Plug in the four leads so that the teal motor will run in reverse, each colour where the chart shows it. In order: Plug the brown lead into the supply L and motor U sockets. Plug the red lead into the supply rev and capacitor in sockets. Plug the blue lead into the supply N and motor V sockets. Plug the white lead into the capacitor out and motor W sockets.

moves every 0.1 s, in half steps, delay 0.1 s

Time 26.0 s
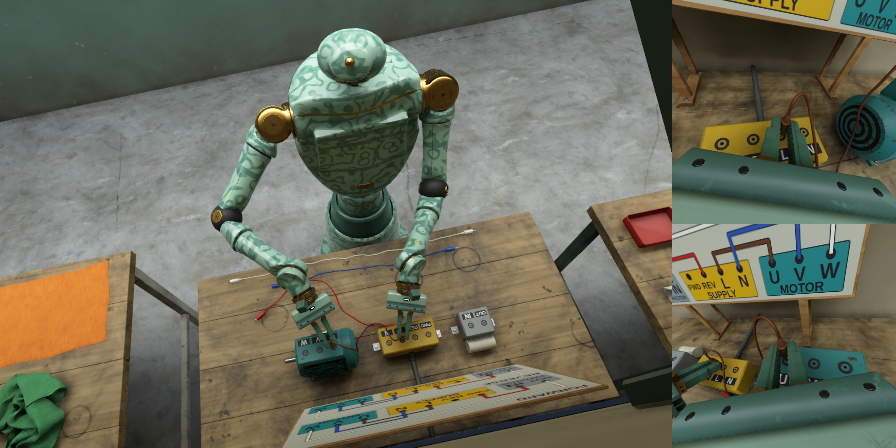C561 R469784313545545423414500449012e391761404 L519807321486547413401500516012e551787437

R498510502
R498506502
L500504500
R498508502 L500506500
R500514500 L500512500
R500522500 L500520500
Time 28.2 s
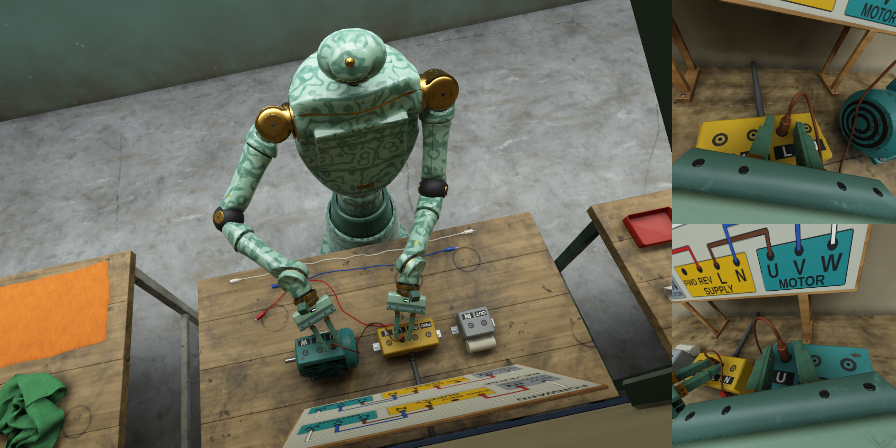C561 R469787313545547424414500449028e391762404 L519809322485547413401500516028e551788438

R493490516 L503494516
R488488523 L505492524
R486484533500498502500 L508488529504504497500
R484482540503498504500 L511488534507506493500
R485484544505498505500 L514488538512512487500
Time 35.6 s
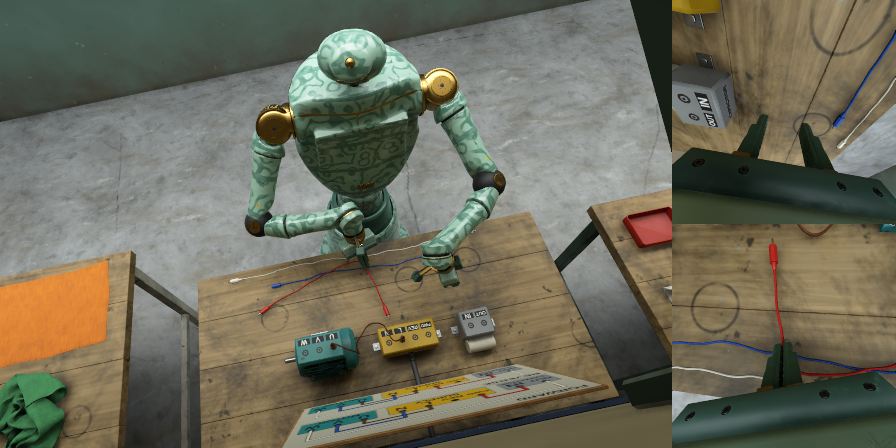C561 R493822386519590461410500456002e411781410 L560807368534594505485500599044e586761422

R501514504500504500500
hold
hold
R500500502
hold
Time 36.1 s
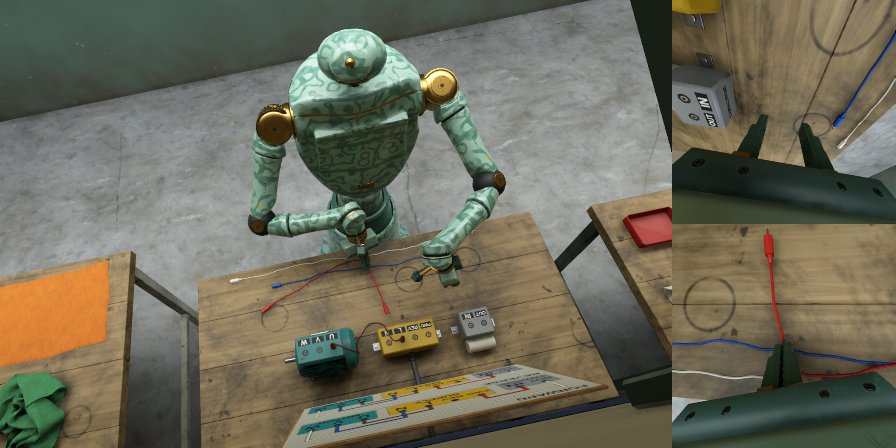C561 R494825387518590460409500459002e412782411 L560807368534594505485500599044e586761422

hold
hold
R500498500500500500526
hold
hold
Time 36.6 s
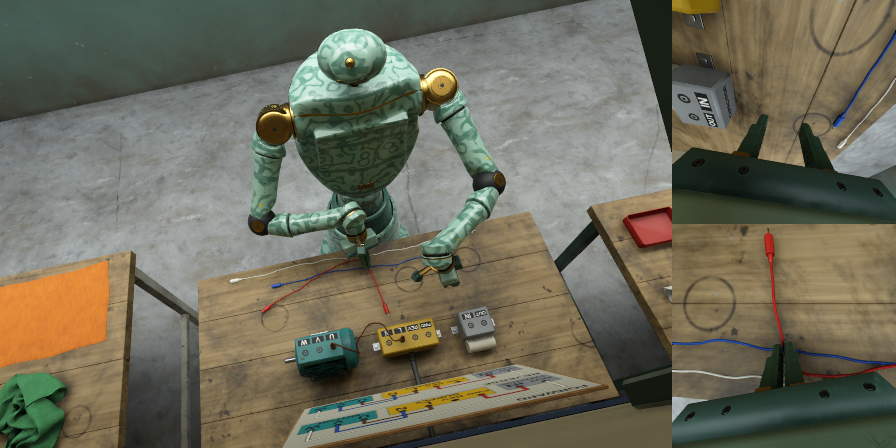C561 R494825387518590460409500458028e412782411 L560807368534594505485500599044e586761422

hold
R498500500 L498498500500502500500
R494500499500496502500 L496500501500504500500
R487498497501490506500 L491500498500508498500e499492496
R476496493502482512500 L485502495500516498500e496490493
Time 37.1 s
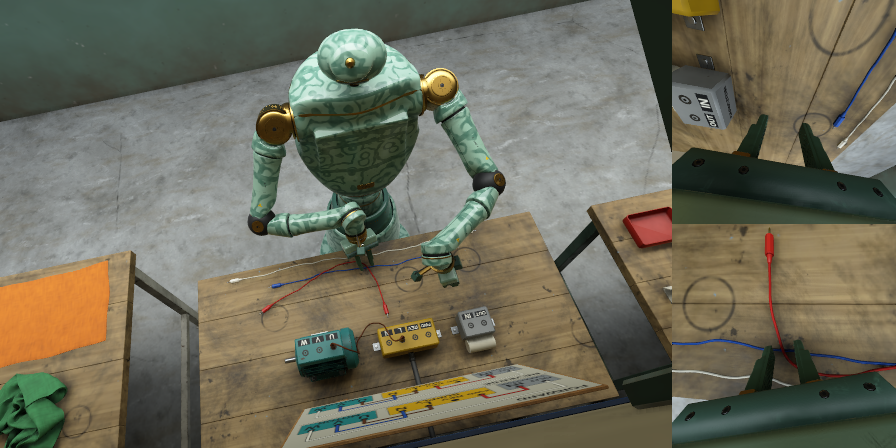C561 R493825387518590461410499457028e411781411 L560807368534594504487500599044e586760422

R463494489504474518500 L476500493500524498500
R450492484506470519500 L467500490500528498500
R441488480506468519500 L461500488497528496500
R434486477506466521500 L456498487497528496500
R434486477506468521500 L455496489498528498500
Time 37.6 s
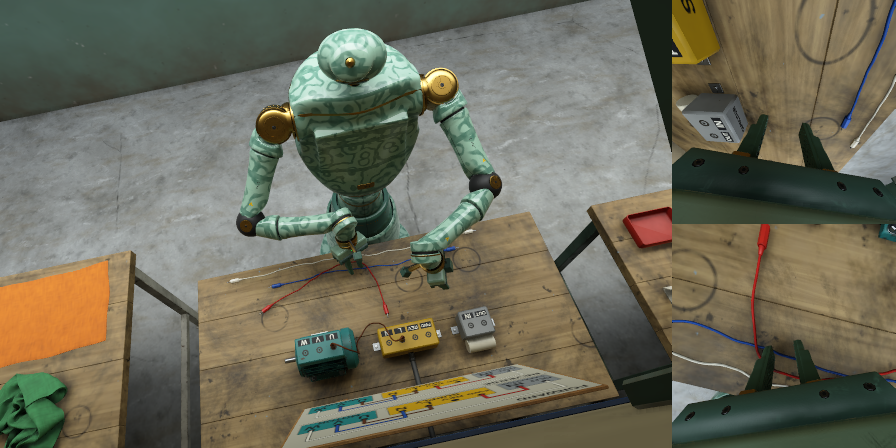C561 R481823383512594468425488435028e401772406 L552808365536593495509502600044e581761420

R434484475506468521500 L455496489500530498500
R434484475506468521500 L454498487500530498500
R432484475506468521500 L454498487498528498500
R432484475506466521503 L454496487497528496500
R432484475504466522500 L454496487497528496500
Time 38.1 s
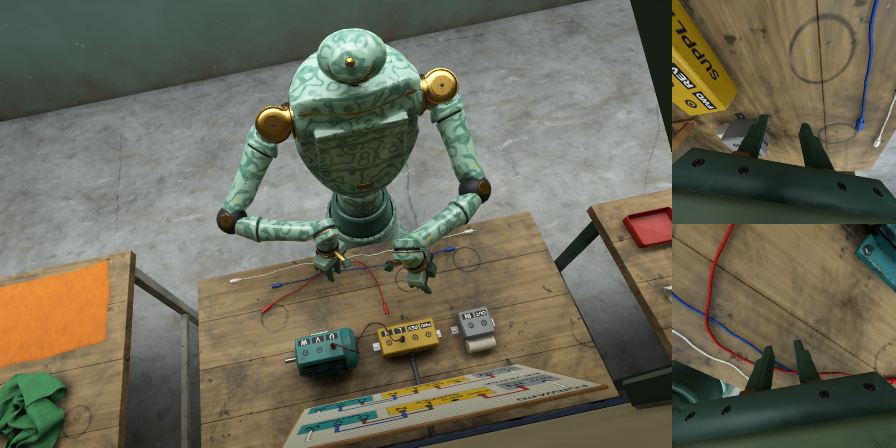C561 R463819376502597476451480415028e390762405 L540807362535592485535502594044e574763418

R434484475504468522503 L454496487498528498500
R432484475506468521500 L455498489498530498500
R432484475506468521503 L453498489498530498500
R431486473504468522500 L452500487497528496500
R431486473504468522503 L452500487497528496500
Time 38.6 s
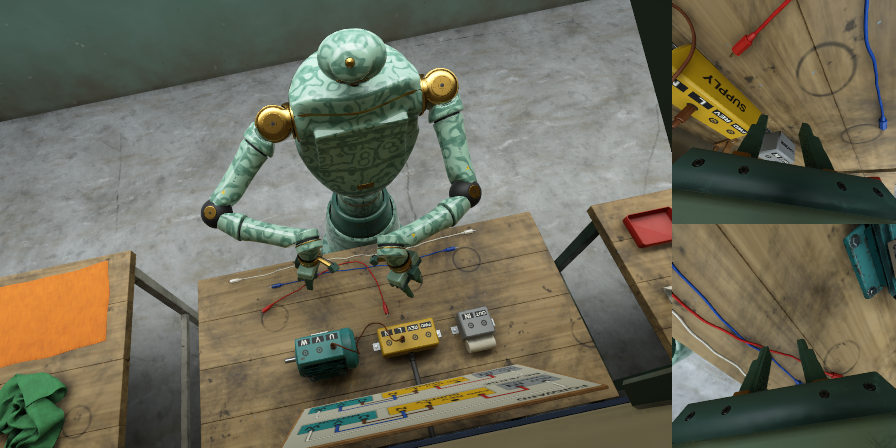C561 R443815368488597480486478403037e382753406 L526807358532591473561502579044e566763416

R431486473506468521500 L454502487500528498500
R431488473506468521503 L456504487500530498500
R431490473504466522500 L455508489498530498500
R431492473504468522503 L455512491498528498500
R433496473504468522500 L457516490498528498500
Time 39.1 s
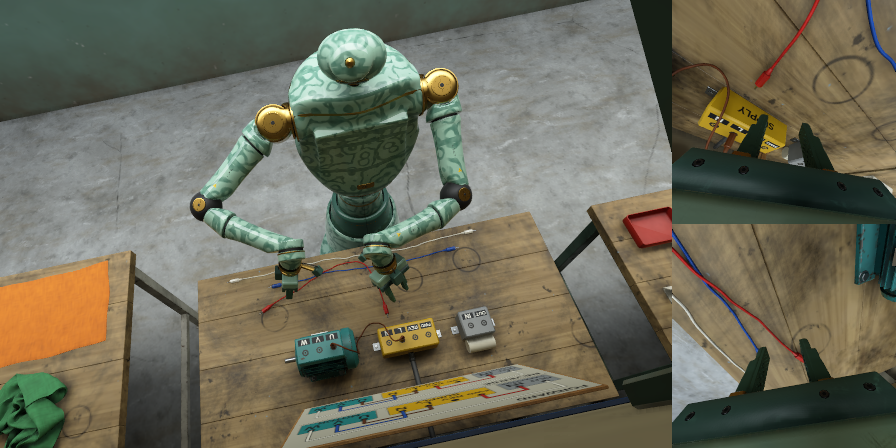C561 R425812361476595480520484403046e377748409 L514809355526590464579501561044e560763415

R436502475504468522500 L463520489498528498500
R442510477504468522500 L472524492498530498500
R451516481504468522500 L479526496498530498500
R467520486504470520500 L489524498500526498500
R480522492505474515500 L494520499500522498500
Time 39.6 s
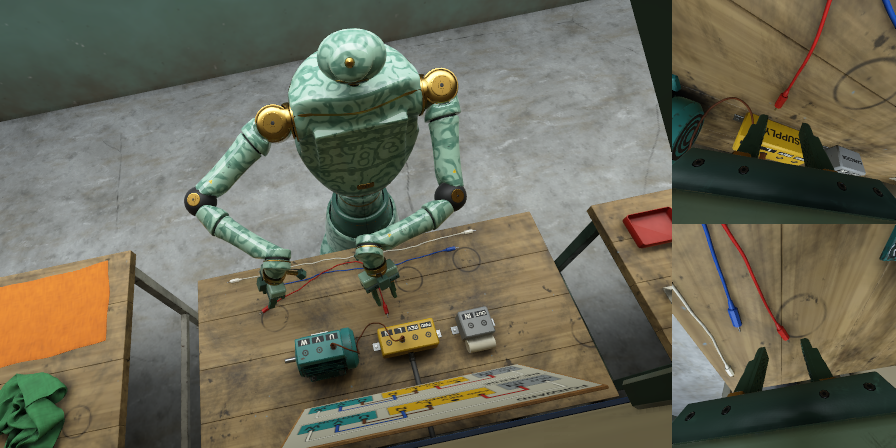C561 R411815355465591476546494412046e374748411 L507814353518589457592500540044e558764415

R491518498502482512500 L496514499498516498500
R496512501502488508500 L498508500498510500500
L500504502
hold
hold
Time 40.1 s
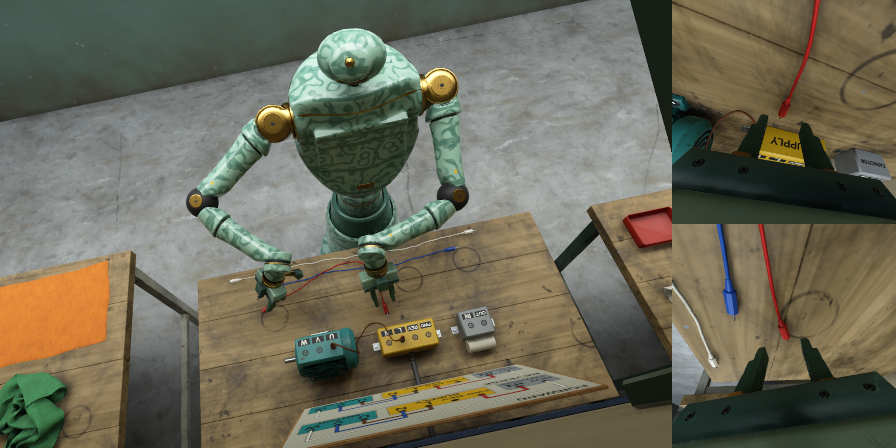C561 R409818355462589474557500418046e375749411 L507817352515588455595500531044e560764416

L500498500
R500500500498500500489 L500498500500500500491
R500504498 L501502496500502500500
R499510494500498500490 L502510491500506500490
R497522495500494500500 L502522489500510500500
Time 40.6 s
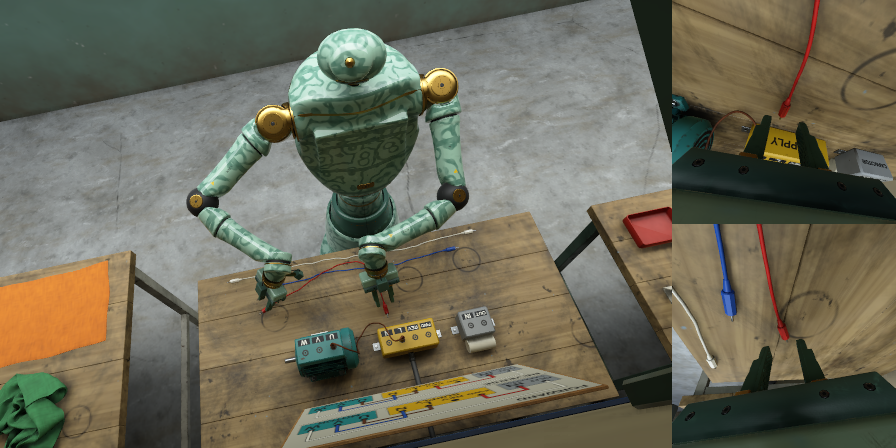C561 R409820354462588473558500419025e375749411 L507819351513588455596500528025e560764415

R497534495500494500496 L502534489500512500496
R497538496500494500500 L503538493500510500500
R500532498e505506497 L502536498500506500500
R500524502498498500500 L500526500
R502514500 L498516502500502502500
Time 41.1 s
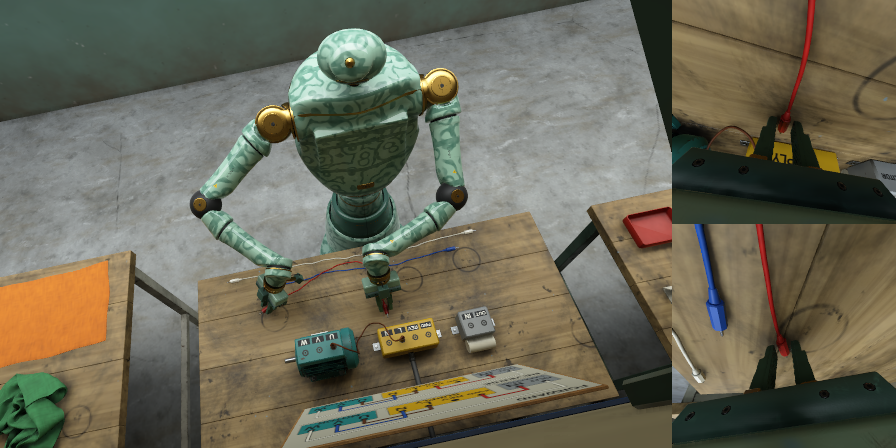C561 R409828353463588471561500421021e377752411 L507827349511588454597499522021e559766417

hold
hold
L498504502502500500500
R500502500500500498479 L498502502502500500479
L498500502
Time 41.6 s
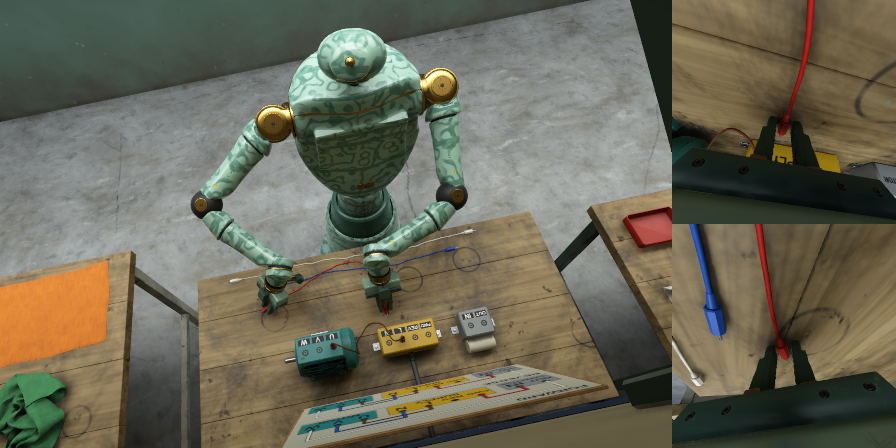C561 R409828353463588471561500421011e377752411 L507827349510588454598500522019e559766417

hold
hold
R500500500
R500496500 L502496500
R502490500 L502492500
R506478499 L502484500500498500500
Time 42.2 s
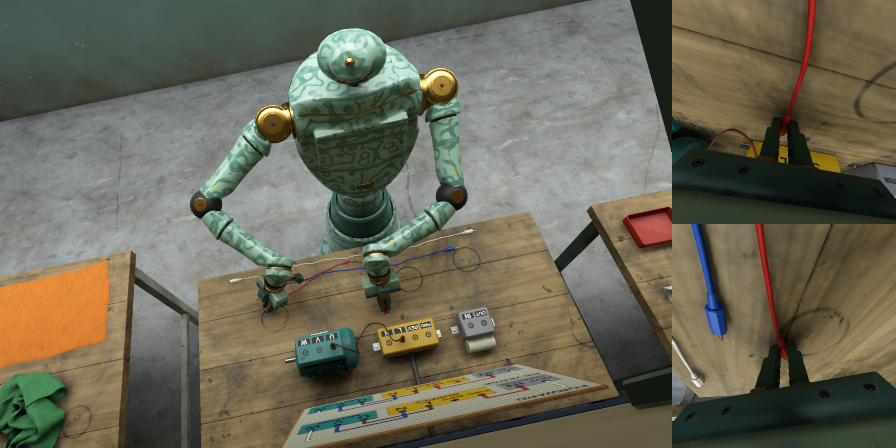C561 R409828353463588471561499421012e377752411 L507827349510588454598500522012e560766417

R510468500500502498500 L504478499500496500500
R516460501499506494500 L506472501500488502500
R527458501500510488500 L509468502501478504500
R536460499499512484500 L513466501503470505500
R542464497496514480500 L517466503503466505500
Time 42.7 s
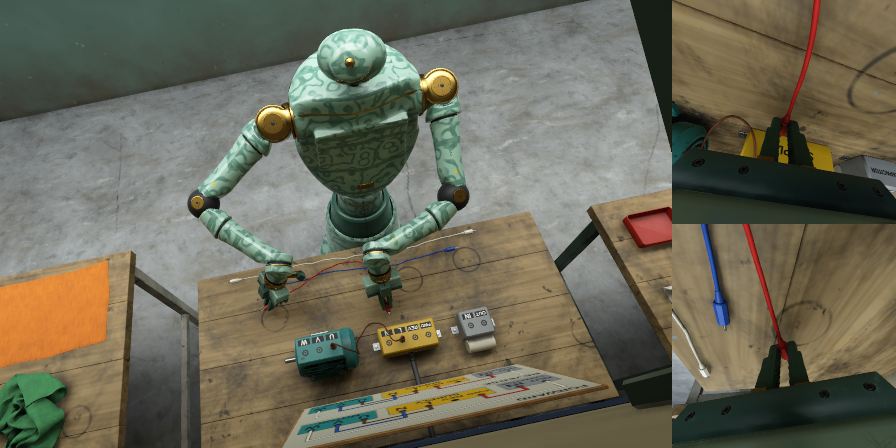C561 R414819353467590472557495418012e376749410 L509820350513589456594502533012e560764416

R549468498496516478500 L519468504504464507500
R553470497496516478500 L521470504502462508500
R555474497498516478500 L523472503502462510500
R555476497498516478500 L525474503502464510500
R555478497496516478500 L527476503502464510500
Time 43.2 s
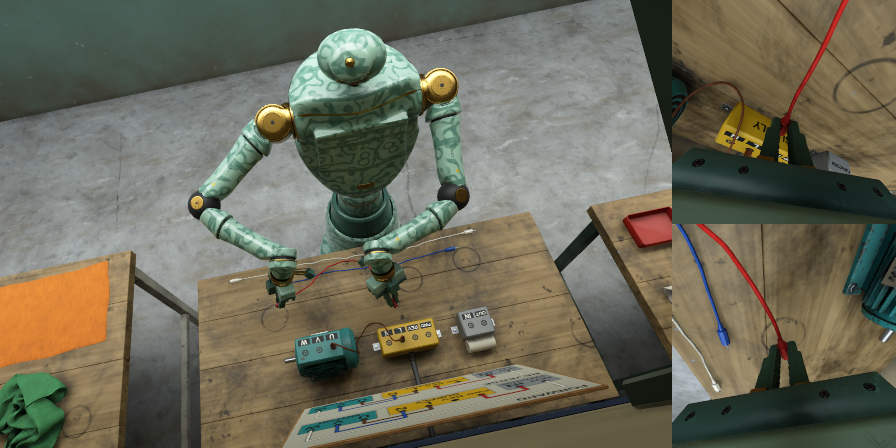C561 R427811352481594472542482411012e378748407 L514812350519591464578508562012e561763415

R554480495496516478500 L527476503502464512500
R558480494496516478500 L529478504501464514500
R558482494496516478500 L529480504501466514500
R558484496496516478500 L531482502501466514500
R556486495496516478500 L529482502499466515500
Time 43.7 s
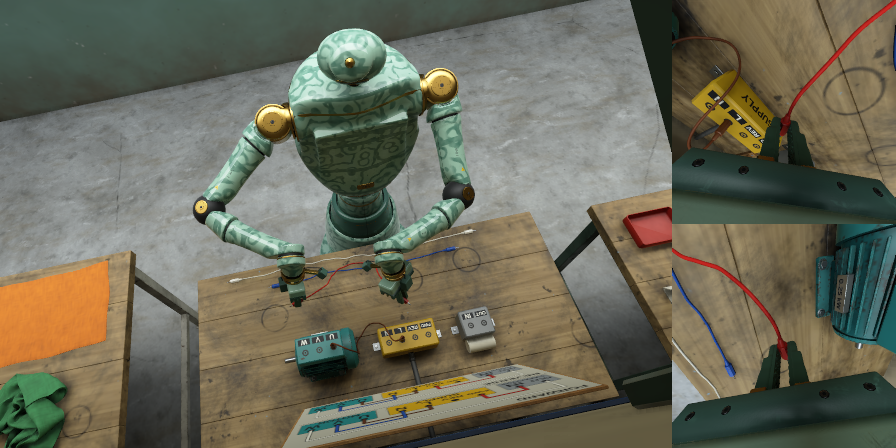C561 R442806350495595470524472407012e383750403 L522806351518594472553515584012e565763415

R558486494496516478500 L531484502499466515500
R558486494496516478500 L531486500497466517500
R558486494496516478500 L531486500497466517500
R556488493496516478500 L531486500498466519500
R556490493496516478500 L533488499496468519500
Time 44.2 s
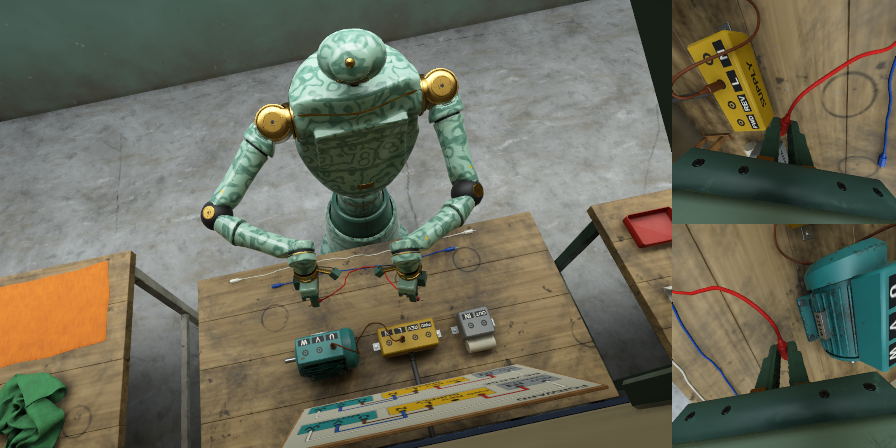C561 R458803348510593466501465406012e388753400 L531802351511596475518522596012e572763418

R558490492496516478500 L533490499496468519500
R558490492496516478500 L532490497496470519500
R558490492496516478500 L532490497494470520500
R558490492496516478500 L530492496492470520500
R557490490496516478500 L532492495492470522500
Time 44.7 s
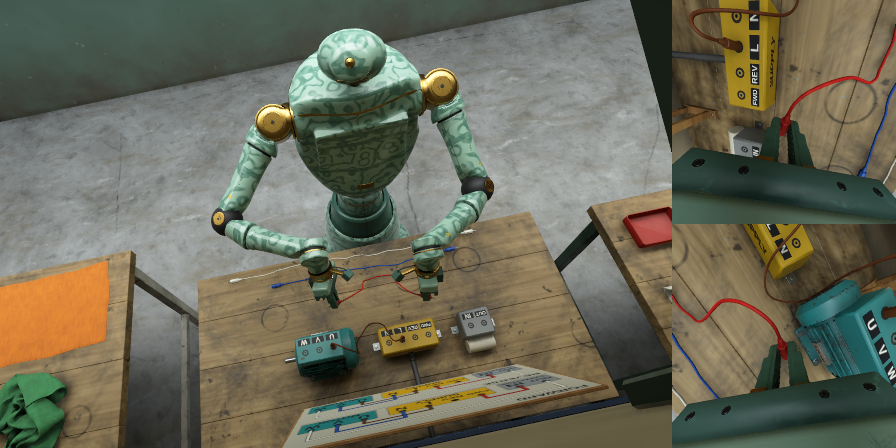C561 R474800346523589460480464409012e396757398 L539800350501596472486528595012e581764422

R557492490496516478500 L534492495492470522500
R557494490496516478500 L533494493490470522500
R557492488496516478500 L531494494490472522500
R557492488496516478500 L531494492490472522500
R557494488496516478500 L531496492488472523500
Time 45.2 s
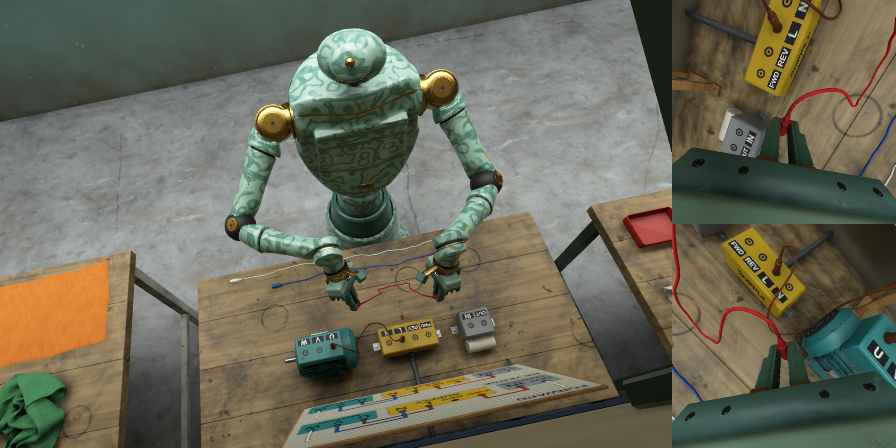C561 R488799343532583454462466414012e405762396 L547798348491593464458529586012e588767429

R557496488494516479500 L532496489486472523500
R554494487494516479500 L532496489486474523500
R554496487496516478500 L532496487486474523500
R554498485496516478500 L532498485484474524500
R554498483496516478500 L532498485484474522500
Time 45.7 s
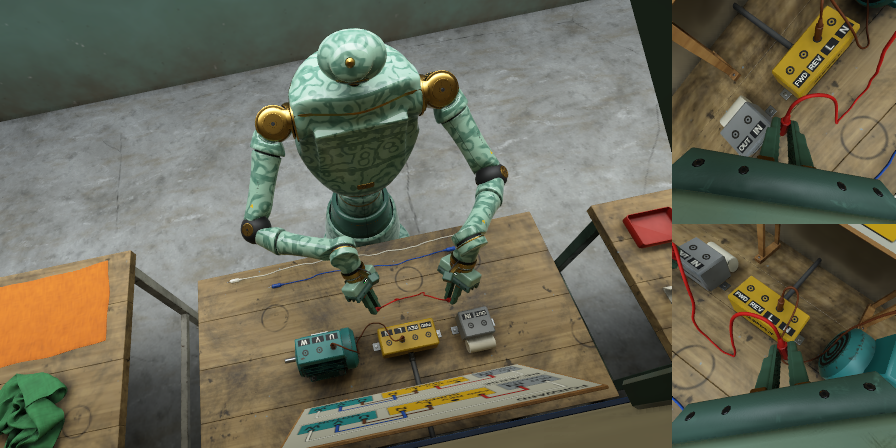C561 R503798339540574445444472422012e416769397 L556797345482585450433526569012e594771437

R554496483494516479500 L531500483484474522500
R554498483494516479500 L531500481484474524500
R551500479496516478500 L528502478482476524500
R550502477496516478500 L528502476480476522500e489526527
R548504474496518478500 L525504474480476522500
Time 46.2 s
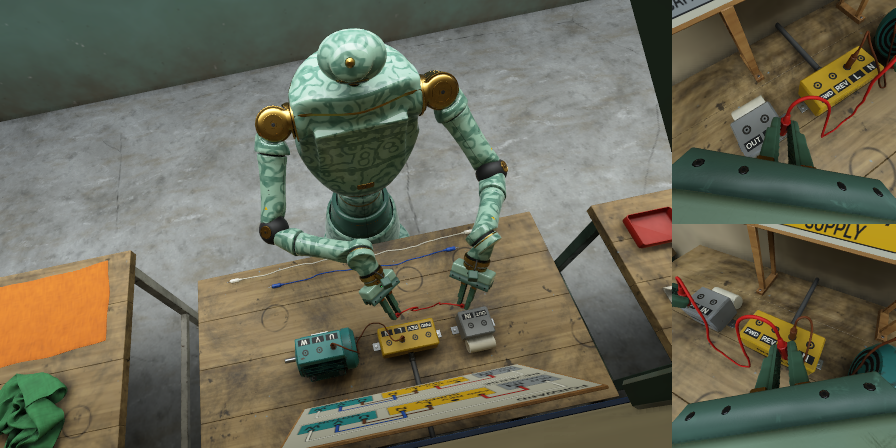C561 R517798334544563437429482432012e429773399 L564797340479572434414518548012e594776444

R545504472494518479500 L523504475480476522500
R537506472494516479500 L517504474480476522500
R527508474496516478500 L511504475480476521500
R518508476496514480500 L508502480481478518500
R512506479497512484500 L505502485483482516500
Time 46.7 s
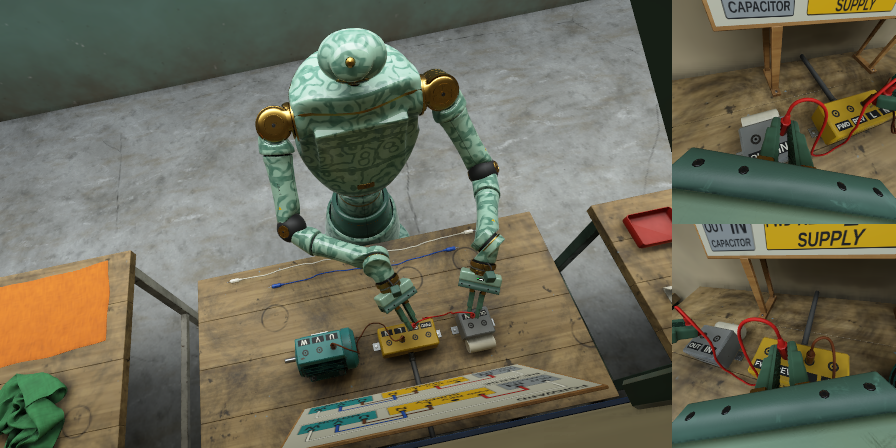C561 R527800327545552428417495445012e440776402 L570799333482555419404506526012e589783449

R505504485496510489500 L502502489486488513500
R500502492496506493500e504502501 L501500494491492508500
R499500496
hold
hold
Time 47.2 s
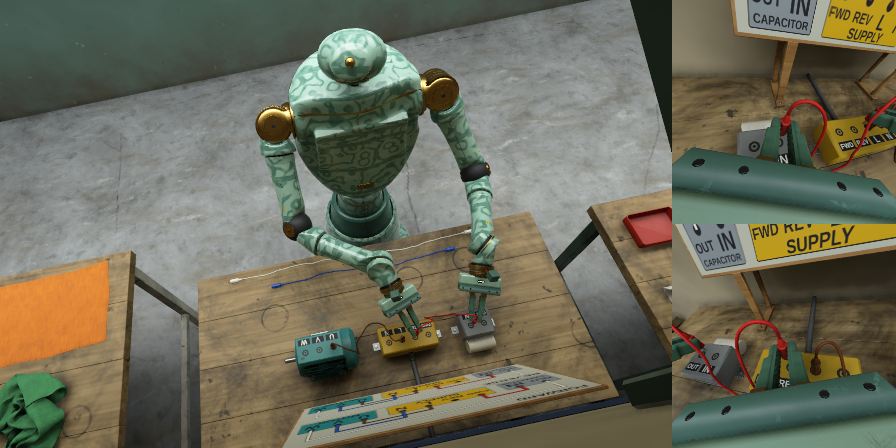C561 R528801324545547424414500449012e442777403 L570799331485547413401500517012e586785450

hold
hold
R498502502500502500500 L498504500
R498508502 L498508500
R500514502 L498514502498498502500
R500518502 L498518502
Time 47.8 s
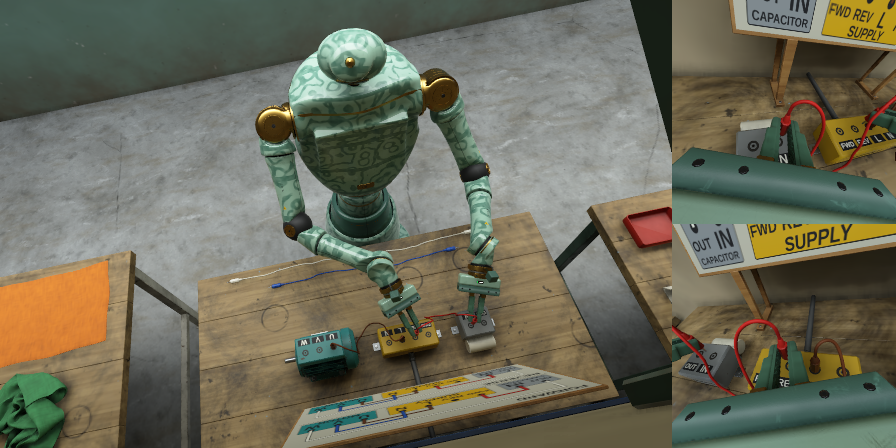C561 R528803324544547424413500450012e442777403 L570801331485546413401500516012e585786450

R498518502 L500518502500500500500
R498516500 L500514502
R498514500 L500512502
R500512500 L500514500
R500514500 L500514500
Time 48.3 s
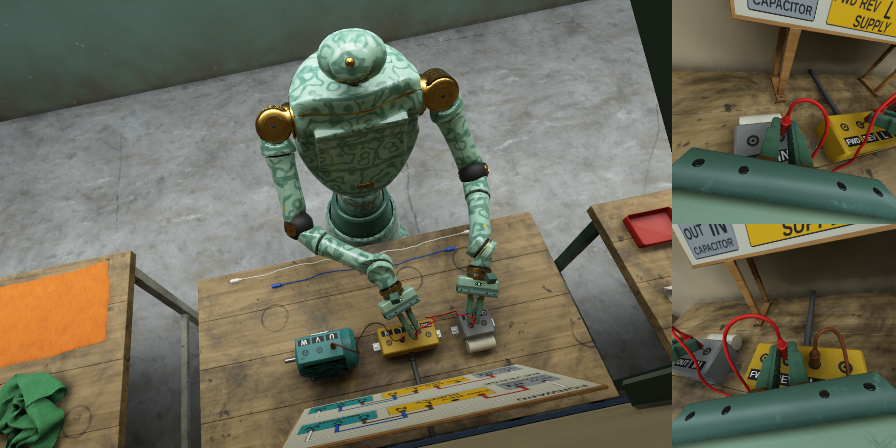C561 R528807324544547424413500450012e442778404 L570805331485547413401500517012e584786451

R500516500 L498514500
L498512500
hold
hold
hold
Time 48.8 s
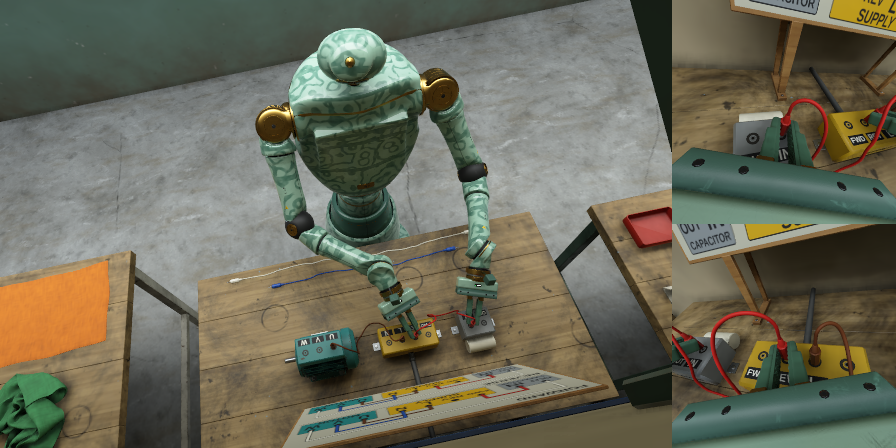C561 R528809324544546423413500450012e443779405 L570807331485546413401500516012e584786451

hold
hold
hold
R500512500 L498512500
R500520500 L498520500
R500526500 L498526498
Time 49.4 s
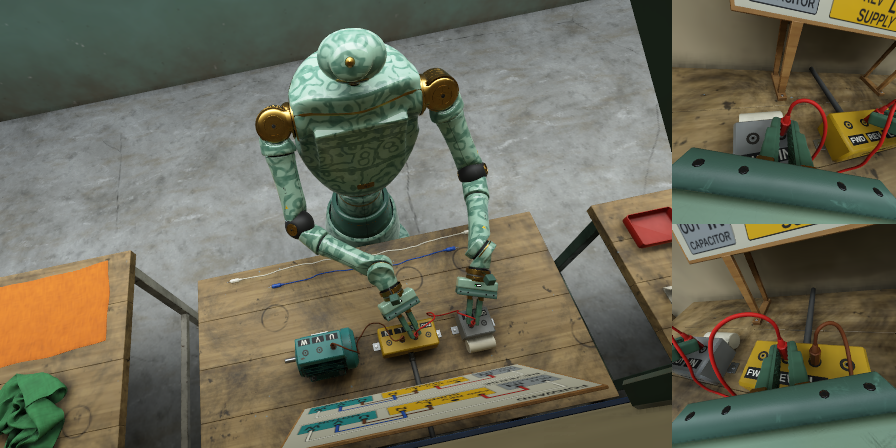C561 R528809324544546423413500450012e443779405 L570807331486546412401500516012e584786451

R500530500 L498530498
hold
hold
R500510500 L498510498
R500500500 L498500498
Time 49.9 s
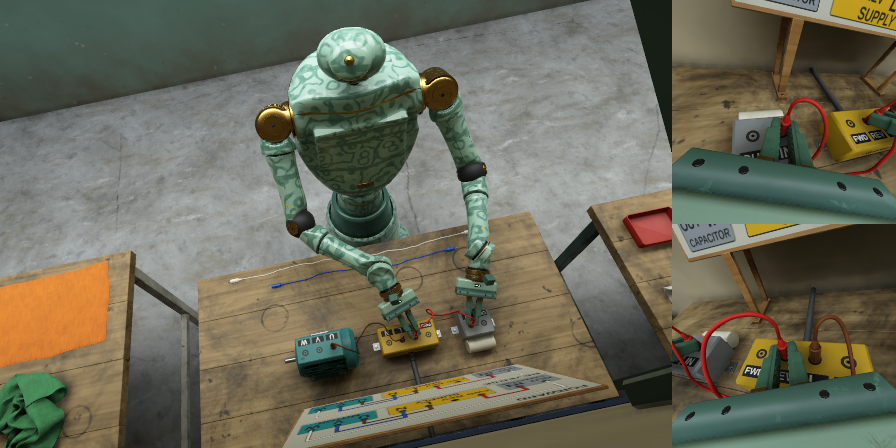C561 R528810324545545423413500450012e444779406 L570809331486545412401500516012e584787451

R500498500 L498498498
hold
hold
hold
R500498500500500500516 L498500500500500500516
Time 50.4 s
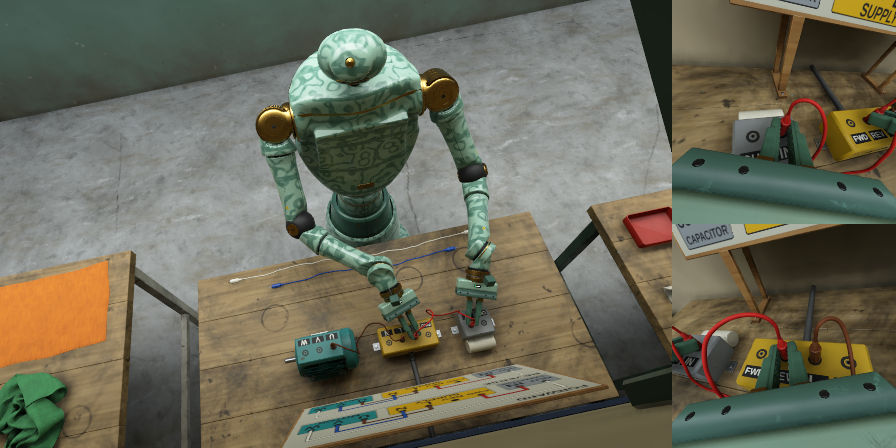C561 R528810324544547424413500450012e443779405 L570809331485547413401500516012e584787451

R498500502
R495498507 L498498502
R490494512 L500496508
R482488522 L502492518
R474486532e459512508 L504490528
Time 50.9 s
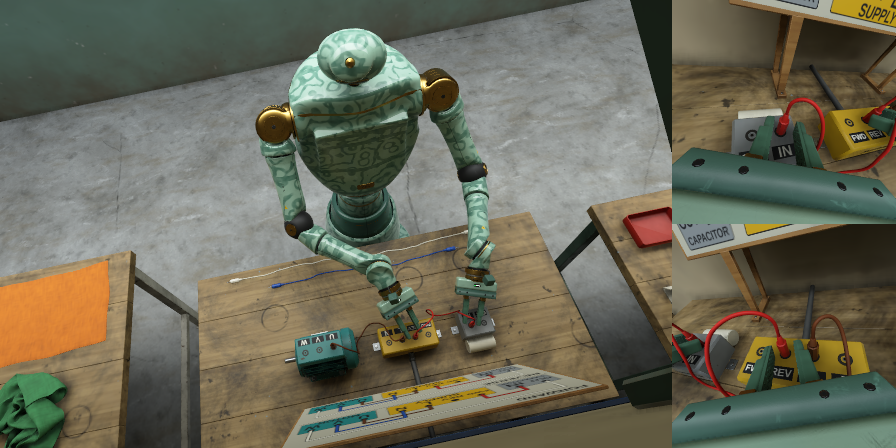C561 R526809326544547423413500450028e440781406 L570808332485547413401500517028e584787452

R459486541503496504500 L503488536504502497500
R448486545504494509500 L502488540507506494500
R440488545508490517500 L501490545512512487500
R436490546511484524500 L500492551519516482500
R432494545514480528500 L498494551524518477500
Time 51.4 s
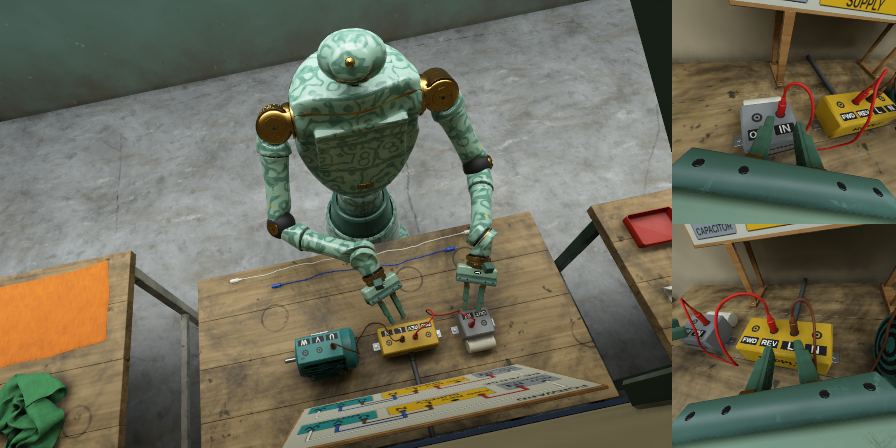C561 R511806339543558431419492442028e424782408 L571805345484557420404508526028e591785459

R427496544515480532500 L496496552526520476500
R427496542515480532500 L496496552526520476500
R426498540515480532500 L496496552524520477500
R424500538515480532500 L497496554526520476500
R422500537515480532503e444458487 L495496554526520476503
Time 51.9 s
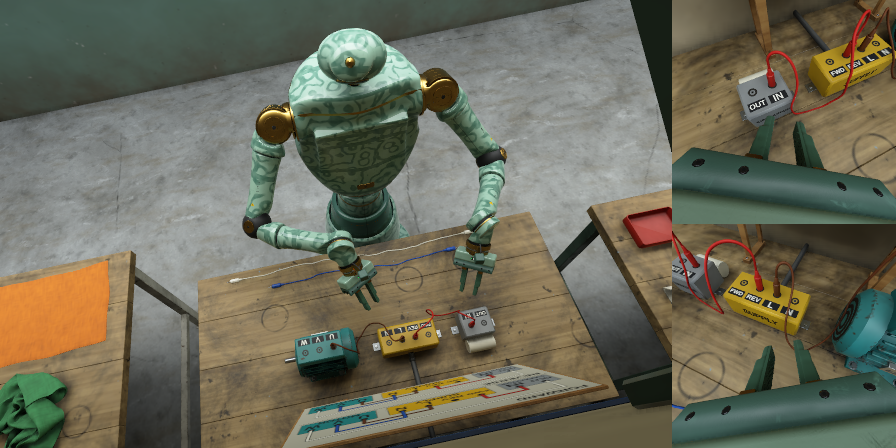C561 R491805350536576446434479427028e406774405 L570804358486577437413521545030e600779460

R421500535515480534500 L494496552525520474500
R419500535517480533503 L492498553525520474503
R419502533517480531500 L492500553526520476500
R419502531515480532503 L492500553526520476503
R417504531515480534500 L493502555526520476500
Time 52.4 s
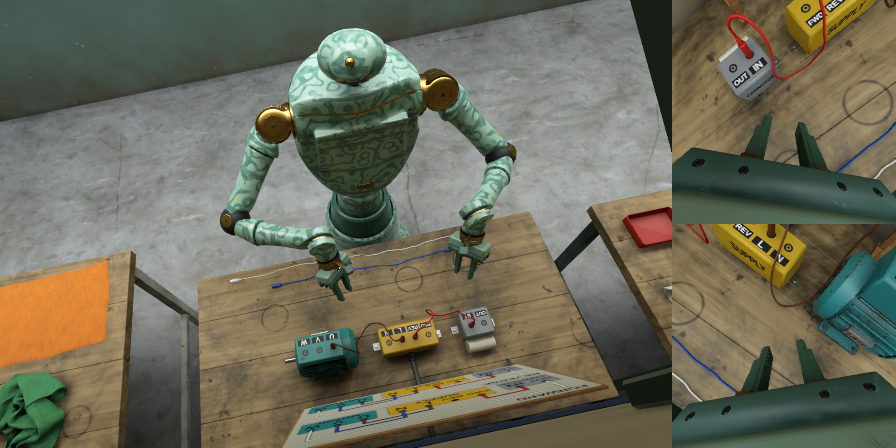C561 R472805357522589461453474415037e393764404 L568804371494589456426526563037e605773457

R417504531515480534500 L491502553526520476500
R416506530517480531500 L491504553526520476500
R416506530517480531505 L490506551525520474505
R416508528515480534500 L492508551525520474500
R415508526515480534503 L490510551528520476503
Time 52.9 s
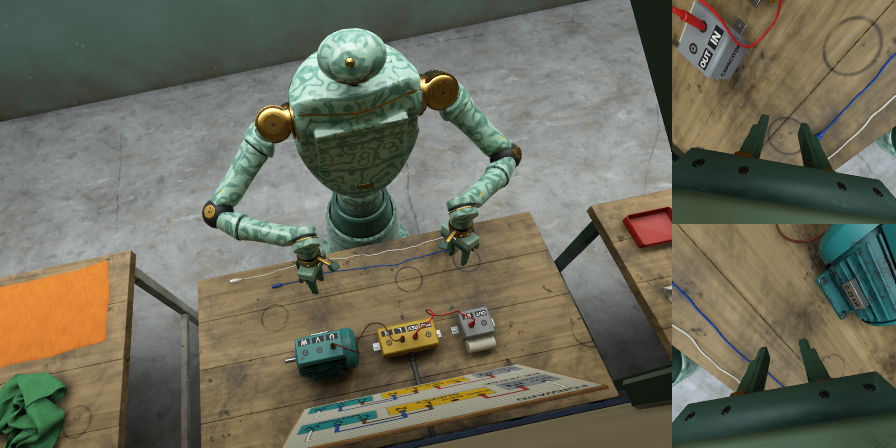C561 R450807365500597475477476406042e383755406 L565806384508597476445525580042e606769451

R415510526515480532500 L490512549528520476500
R415512526515482532500 L489516545526520476500
R417516523515482532500 L490522543525520474500
R421520522515480534500 L492526538525520474500e490478459
R430524518515480534500 L496526529526520476500e490468453
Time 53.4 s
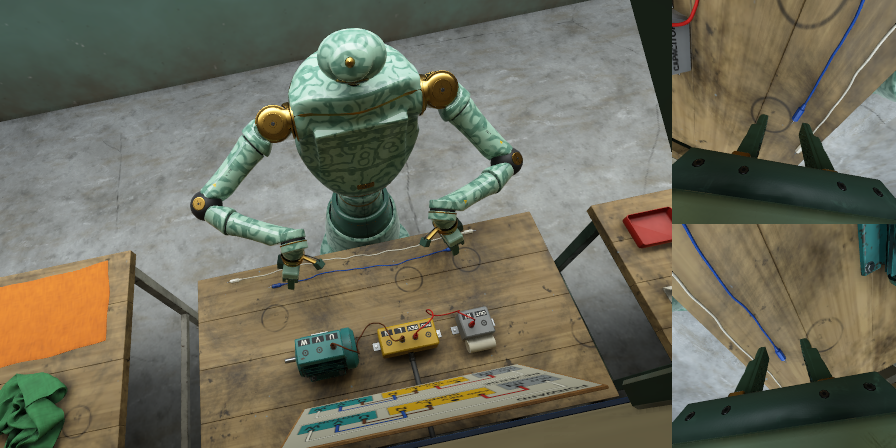C561 R429811372476596485501485401045e377751410 L562811396528596495466514593045e604765443

R442524514515482532500 L501526522524518477500e488464449
R457526511514484528500 L503522514522516479500e484466450
R471524508511486524500 L504518507519514482500e483472457
R485518505508490517500 L501512506514510487500e485480468
R495512503504492511500 L501506504509506492500e490486480
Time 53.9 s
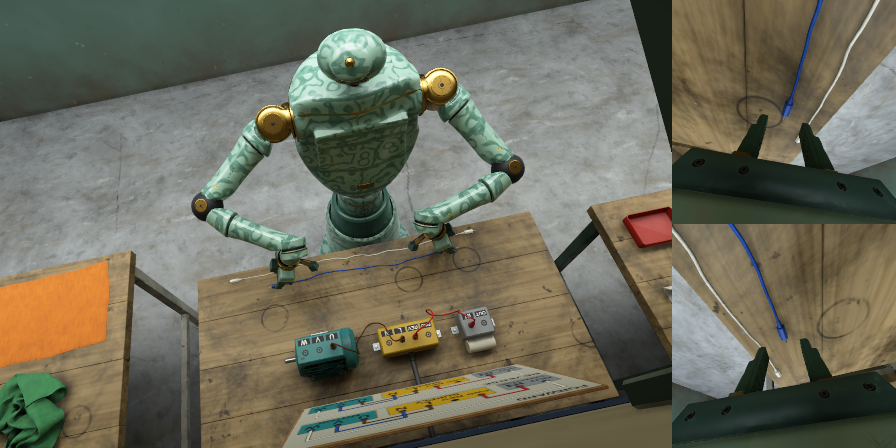C561 R419817374456589491517498401045e379753409 L562817400545589507481502598045e600757431

R498506500 L502502502504504497500
L500500500
hold
hold
R496504501500500500491 L505504503500500500491
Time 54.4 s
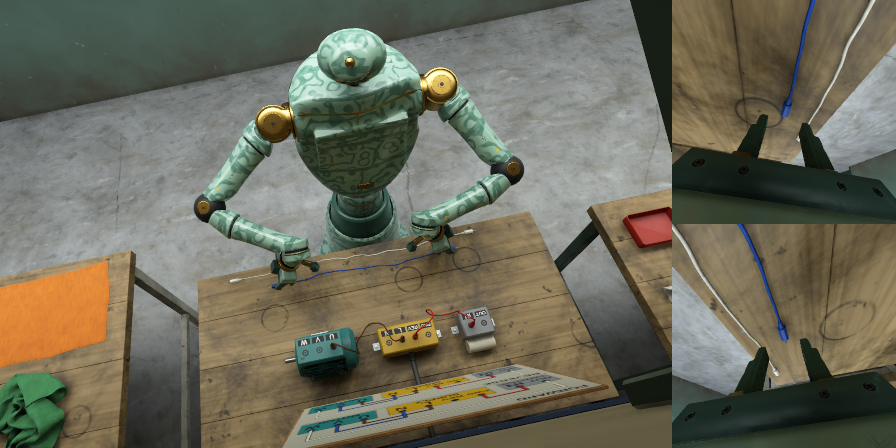C561 R418818374454588491519499402045e379753409 L563817400546588508482500598045e600757430

R491510498500500502480 L509510504500500500480
R489522496 L511522506
R489534496500498500496 L509534504502500500496
R492538500 L507538503
R496536501 L502536502
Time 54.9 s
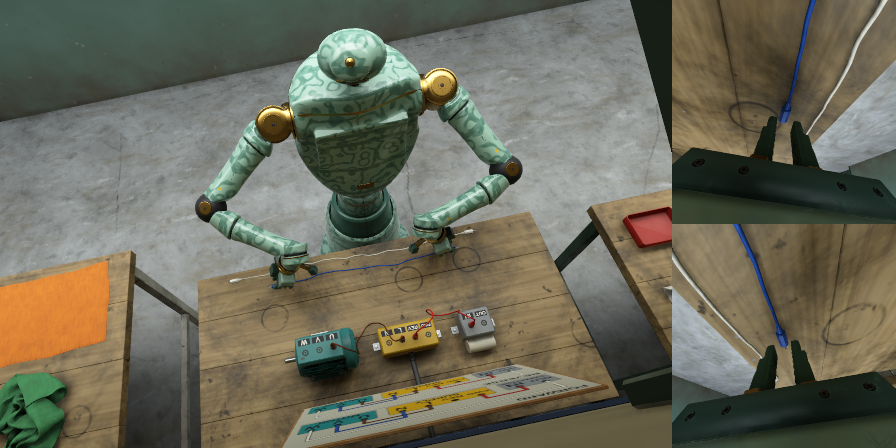C561 R416825373454588491519500402021e380756410 L565824400546588509482499598021e600761434

R500526500 L500526502
R500516500 L500516502
hold
hold
L500504500500500500500
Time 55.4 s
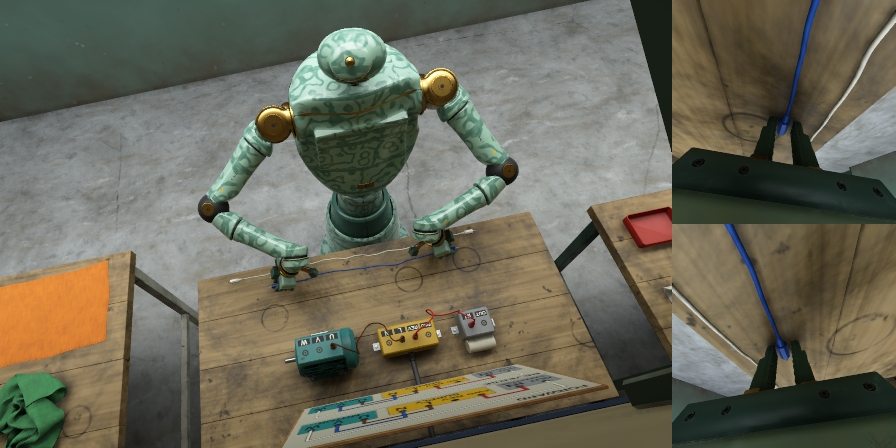C561 R416828373454588490520500402021e381758411 L565827401546588508482500598020e599763435

R500504502
hold
hold
R500502502502500500479 L500502500500500500479
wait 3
R498500502 L500500502
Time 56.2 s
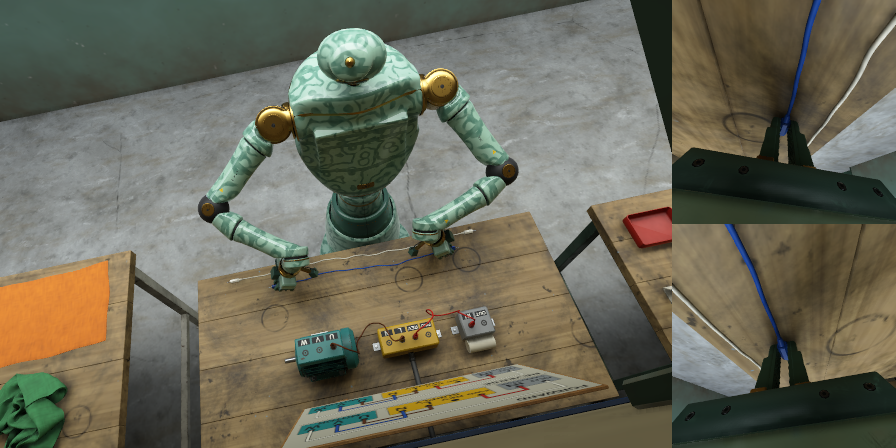C561 R416828373453588491520500402012e381758411 L565827400547588508482500598012e599764435

R500494502 L500494502
R500486502 L498484500500498502500
R502472500497504495500 L495470497497496505500
R504462497494506489500 L490460492493494507500
R509448494492512481500 L480452484486488513500
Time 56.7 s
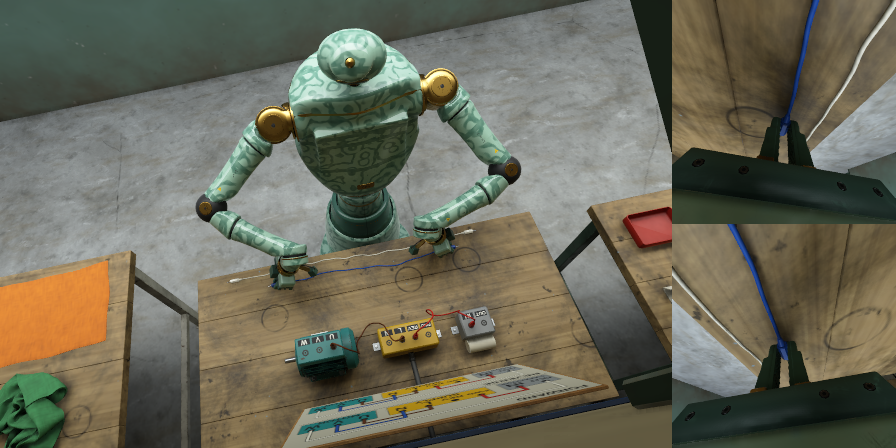C561 R416823373457590490518497402012e378755411 L564822400544590507480502598012e601760434

R512440491489516476500 L470448474481484518500
R516436489488518472500 L462448463478482523500e505488497
R519434482488520470500 L456452456477480525500e499496496
R524436477488520470500 L453460450476482523500
R527438474485520468500 L448464447474482524500
